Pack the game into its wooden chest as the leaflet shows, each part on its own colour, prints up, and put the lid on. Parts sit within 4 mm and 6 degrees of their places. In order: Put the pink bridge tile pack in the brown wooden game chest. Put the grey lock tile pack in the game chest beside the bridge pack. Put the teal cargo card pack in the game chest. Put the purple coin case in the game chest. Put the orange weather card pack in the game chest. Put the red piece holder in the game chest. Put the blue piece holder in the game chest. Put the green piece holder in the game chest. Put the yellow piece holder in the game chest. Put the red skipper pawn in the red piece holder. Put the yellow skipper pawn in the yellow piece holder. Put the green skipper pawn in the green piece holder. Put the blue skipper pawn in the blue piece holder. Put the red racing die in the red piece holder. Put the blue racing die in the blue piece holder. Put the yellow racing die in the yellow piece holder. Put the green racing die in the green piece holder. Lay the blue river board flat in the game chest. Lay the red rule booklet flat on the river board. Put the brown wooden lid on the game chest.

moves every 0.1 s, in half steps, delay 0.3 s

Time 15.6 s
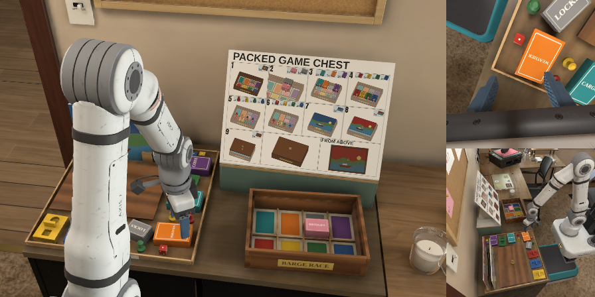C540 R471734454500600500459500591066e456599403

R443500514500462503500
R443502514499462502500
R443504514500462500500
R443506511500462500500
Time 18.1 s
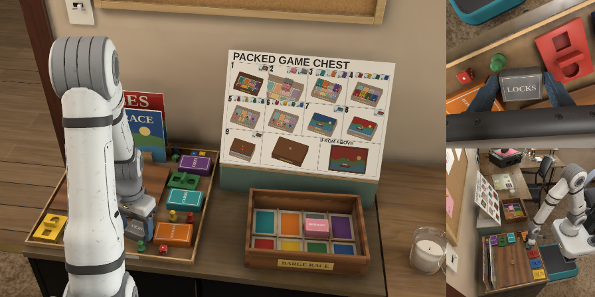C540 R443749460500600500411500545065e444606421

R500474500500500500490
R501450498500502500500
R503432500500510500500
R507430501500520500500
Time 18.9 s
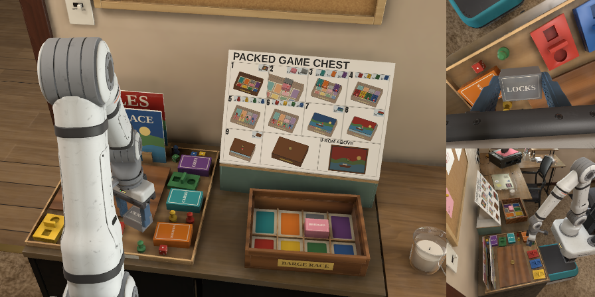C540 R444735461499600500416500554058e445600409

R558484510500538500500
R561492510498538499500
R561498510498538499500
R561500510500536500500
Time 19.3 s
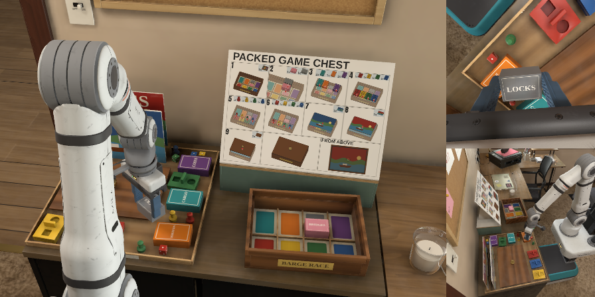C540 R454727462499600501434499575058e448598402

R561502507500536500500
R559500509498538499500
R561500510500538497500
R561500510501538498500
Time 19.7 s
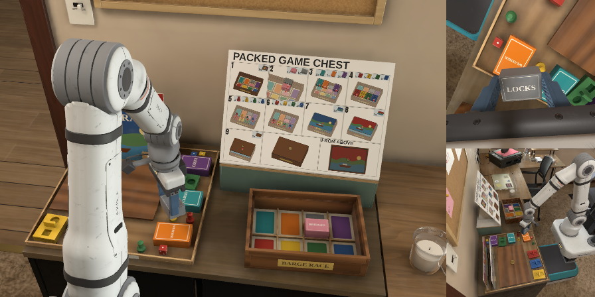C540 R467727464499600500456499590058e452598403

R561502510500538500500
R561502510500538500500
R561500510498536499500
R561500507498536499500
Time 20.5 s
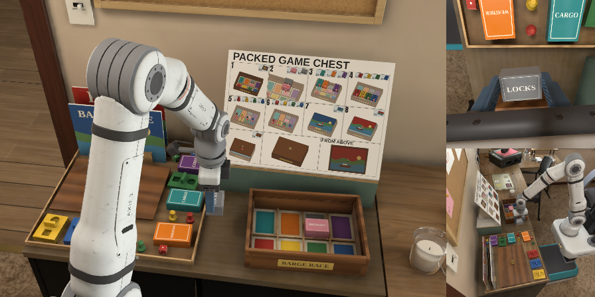C540 R493728467499600500510500599058e463602409

R562500509500538500500
R559500509498536499500
R559502509498536499500
R561500510501538498500
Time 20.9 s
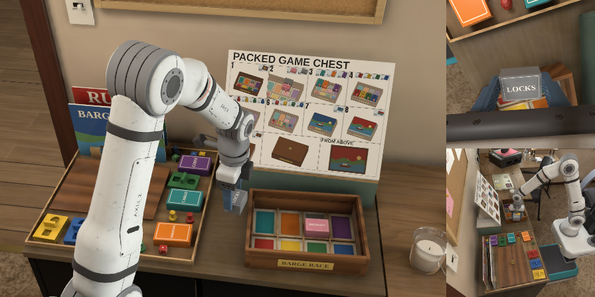C540 R506728469499600501538500593058e469604411

R561500510501538498500
R559500509500538500500
R561502510500538500500
R561500510500538500500
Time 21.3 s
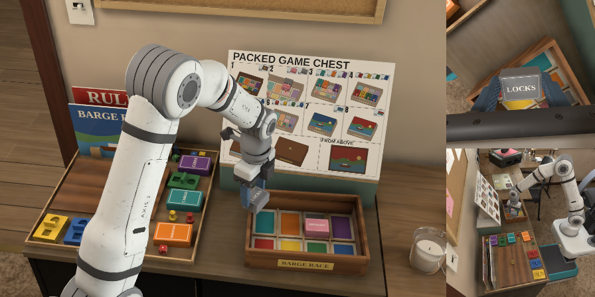C540 R518728471499600501561500579058e476608414

R562500509498536499500
R559500509498536499500
R561500510500538500500
R561500510500538500500
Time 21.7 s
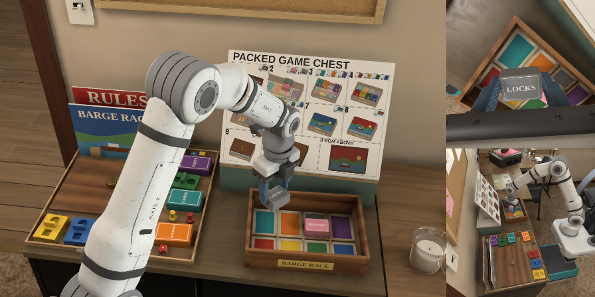C540 R531728473499600500581500559058e483612416

R562504509500538500500
R559506509501538498500
R557514509501538498500
R552524508500536500500
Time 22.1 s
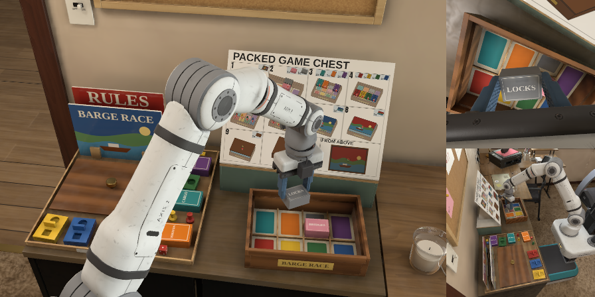C540 R544728474499600500594501535058e490617419

R543536506500536500500
R532542505500534500500
R516538502500526500500
R507528501500518500500
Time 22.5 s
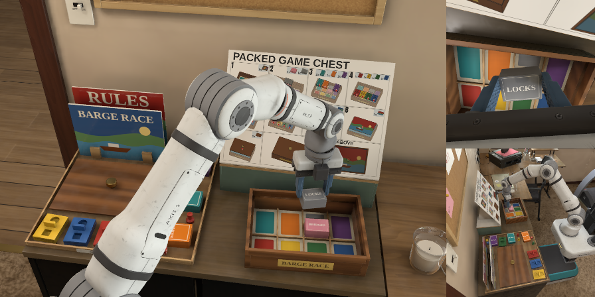C540 R556732476499600500600501508058e497623421

R501514498501510498500
R500504500
hold
hold
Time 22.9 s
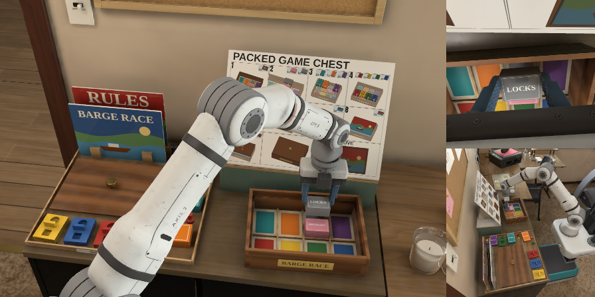C540 R559740476499600500600501491058e502629424

R499516507497500500500
R500534513496500499500
R501540511496500499500
R502530504
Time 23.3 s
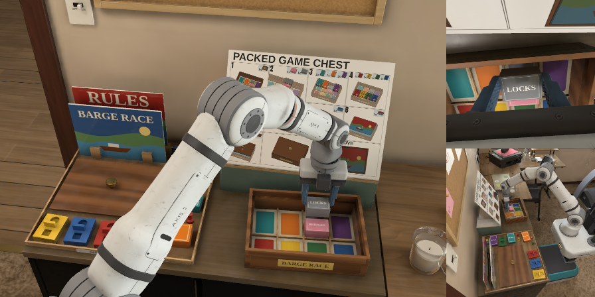C540 R559740477500600501599500490058e502629424

R500522500
R500520500
R500512500
hold
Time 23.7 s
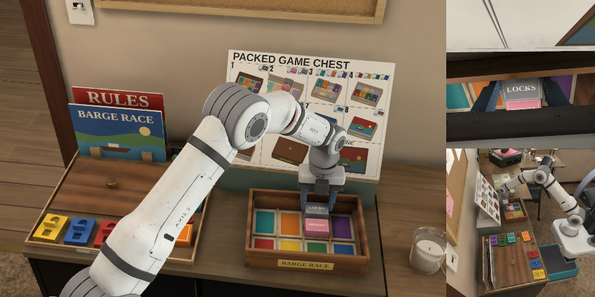C540 R559747478500600498599500490058e504634428

hold
R498502499499500502510
R498502499499500502508
hold
hold
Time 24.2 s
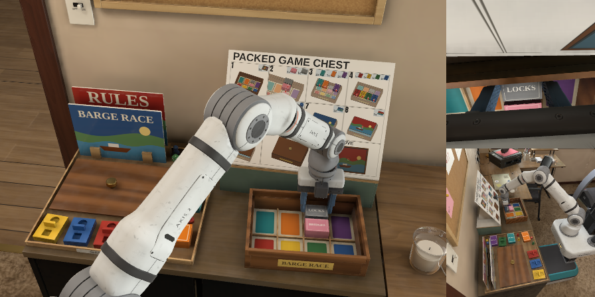C540 R559749478500600499599500490058e505635428

hold
hold
R501484498
R500458500
R485436496
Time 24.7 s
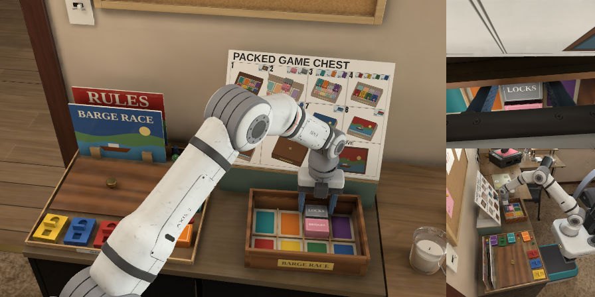C540 R559750478500600498599500490066e505635428

R458430492
R430442485500502500500
R408464481
R398484477500502500540
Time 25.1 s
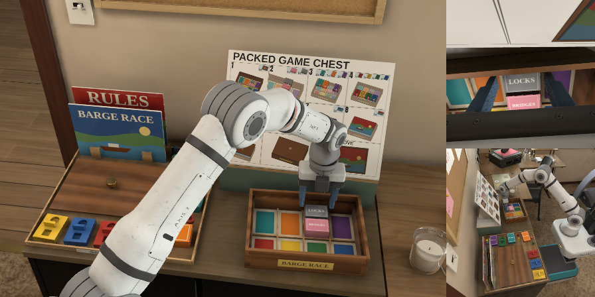C540 R558742478499600498599500490066e502631426

R395492478500502500500
R394494482
R392496491500502500500
R393498499
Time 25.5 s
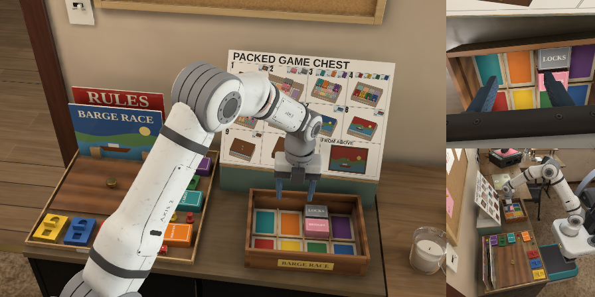C540 R541734475500600498599500489067e490618421

R393500506
R394502518500502503500
R396502527
R400504536
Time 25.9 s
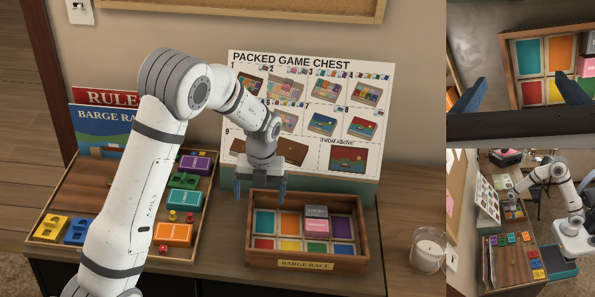C540 R518733473501600499599499487103e478611418

R401504541500502500500
R403506545
R404510546
R418516539500502503500
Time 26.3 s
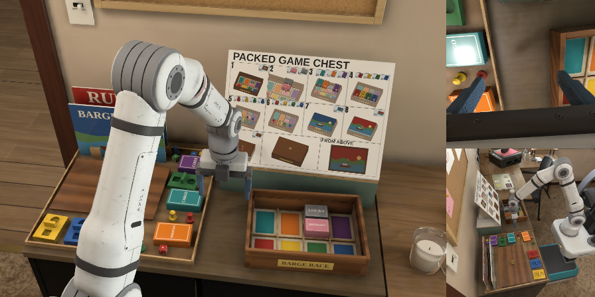C540 R496734479500600499599500486106e468608420

R438524530
R463522517
R484512508
hold
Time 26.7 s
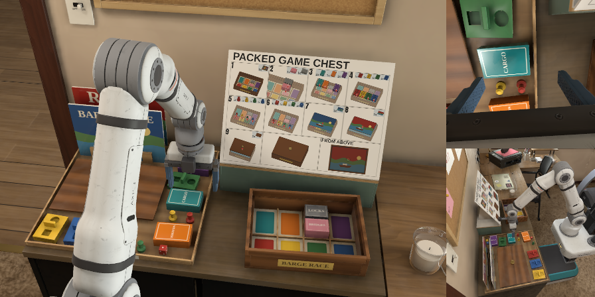C540 R477736488500600498599499485106e460610426

hold
hold
R501516498501500498500
R503532500
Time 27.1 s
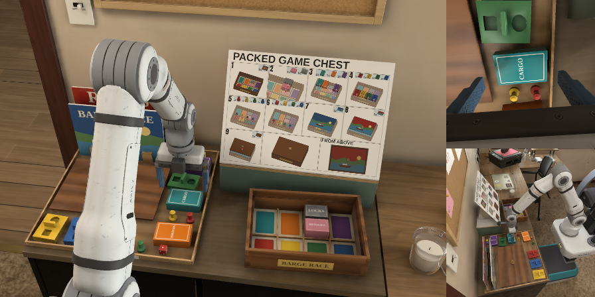C540 R472739491500600499599500485106e458612429

R502544501503500500500
R502544501
R500536500
R498526499
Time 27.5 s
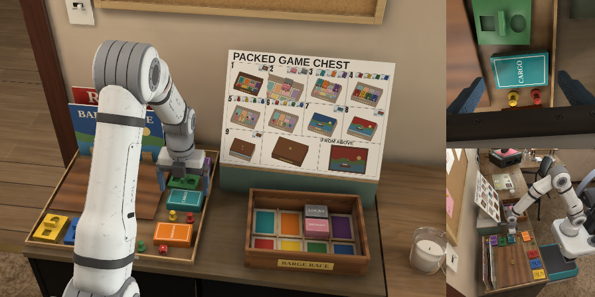C540 R472743491500600499599499484106e458613431

R498512499
hold
R500500500
R500500500500500500460
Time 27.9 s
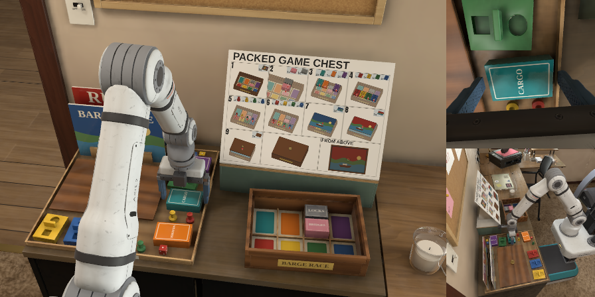C540 R472750491500600500599500484106e460617435

R500500500500500500460
R500500500500500500460
hold
R500500500500500500460
R500498500500500500490
R500486500500500500490
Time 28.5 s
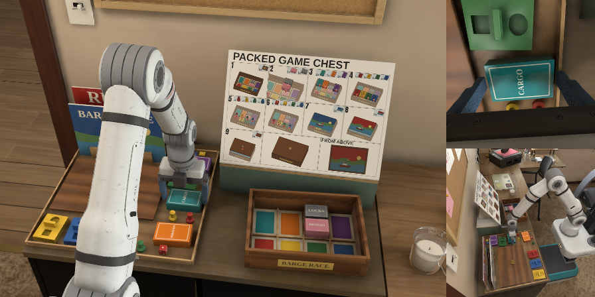C540 R472750491500600500599500484096e460617435

R500462500500500500490
R502436497500506500500
R505418497500516500500
R516416492500526500500
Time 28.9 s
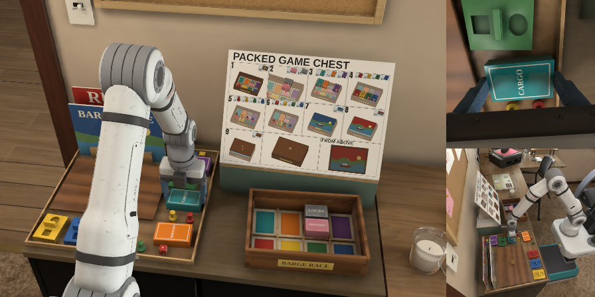C540 R472750491500600500599500484090e459617435

R532424489498532499500
R548436482498536499500
R559446478498538499500
R565456473498538499500
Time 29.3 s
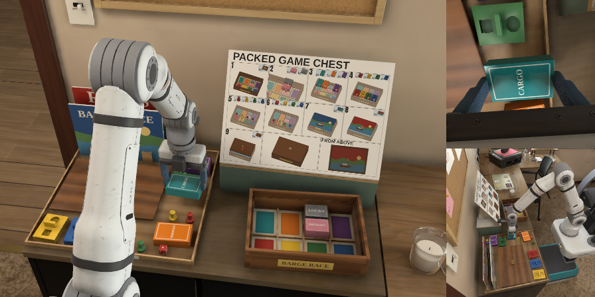C540 R474734490500600500597500474090e458610425

R569464471500536497500
R572468470500536497500
R572468470498538499500
R574468472498538499500
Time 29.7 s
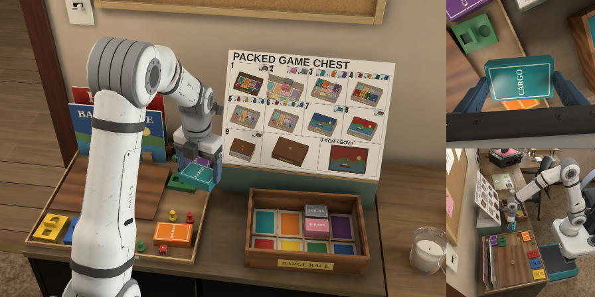C540 R485723485501600499586499449090e461605417

R574468472498538499500
R572470470498536499500
R572470470498536499500
R572482470498538499500
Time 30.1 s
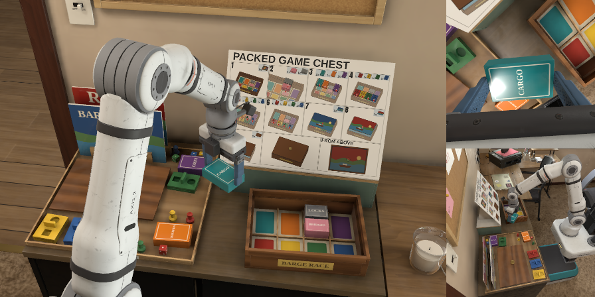C540 R500716479502600498569498428090e465603411

R571502472498538499500
R560530476498538499500
R545556482498536499500
R528572487498536499500
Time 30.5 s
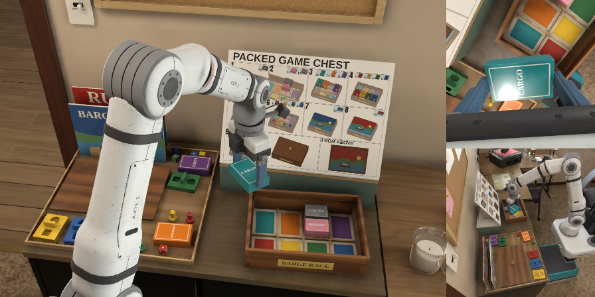C540 R516710472501600497547497412090e470603408

R519580492498538499500
R511580496498538499500
R505578497500534500500
R502566497501530498500
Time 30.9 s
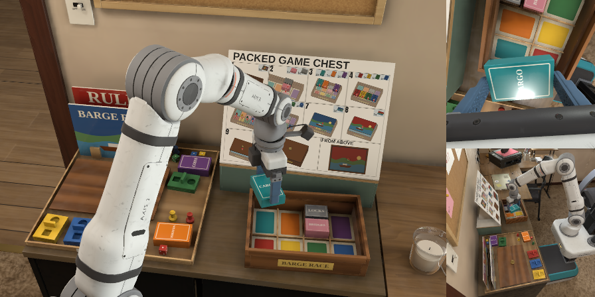C540 R526721468501600496522496402090e478607412

R501550498501524498500
R500530500500514500500
hold
R498502499
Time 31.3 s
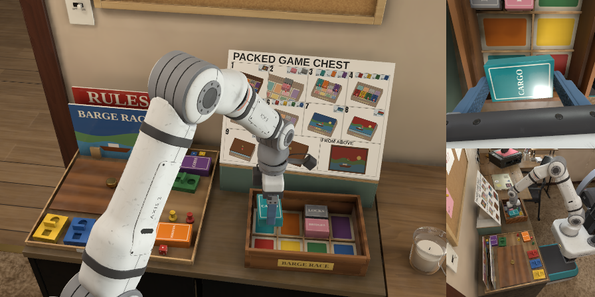C540 R527737467500600495496495400090e484613418

R498498499
hold
R496506505
R487518513
